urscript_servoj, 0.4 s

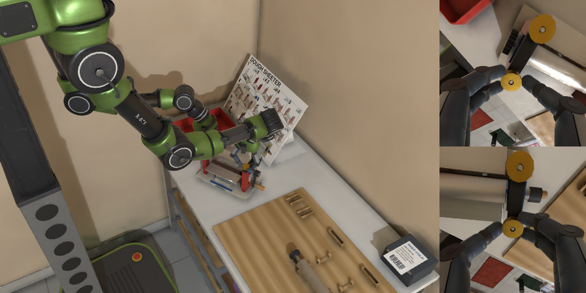R joints 2 20 67 33 -111 57, 544 -182 151, 0 0 -100, 59 -81 0, 19, tips 0 -21 145, 12 15 145, -12 16 146. L joints -30 2 91 10 -54 164, 472 -23 152, -1 0 -100, 73 -68 -1, 20, tips 0 19 145, 12 -17 146, -12 -18 146. Torso joints 830. Base. Camera -94 -996 1223, 39 61 -69, 84 -55 0
servoj([0.0376, 0.3475, 1.1672, 0.5709, -1.9287, 0.9939]) # right
rq_move(216) # right
set_thumb([0.000, -0.021, 0.145]) # right
set_index([0.012, 0.015, 0.145]) # right
set_middle([-0.012, 0.016, 0.146]) # right
servoj([-0.5272, 0.0273, 1.5912, 0.1735, -0.9448, 2.8671]) # left
rq_move(214) # left
set_thumb([0.000, 0.019, 0.145]) # left
set_index([0.012, -0.017, 0.146]) # left
set_middle([-0.012, -0.018, 0.146]) # left
set_torso([0.830])
set_base([0.000, 0.000, 0.0000])

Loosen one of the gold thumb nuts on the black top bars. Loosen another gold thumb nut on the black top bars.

servoj([0.0669, 0.1785, 1.4011, 0.6895, -1.4644, 1.7113]) # right
rq_move(181) # right
set_thumb([0.000, -0.028, 0.145]) # right
set_index([0.012, 0.026, 0.146]) # right
set_middle([-0.012, 0.025, 0.146]) # right
servoj([-0.4200, 0.1315, 1.4638, 0.6584, -1.3572, 1.8732]) # left
rq_move(182) # left
set_thumb([0.000, 0.027, 0.145]) # left
set_index([0.012, -0.026, 0.146]) # left
set_middle([-0.012, -0.025, 0.146]) # left
set_base([0.000, 0.000, -0.0003])
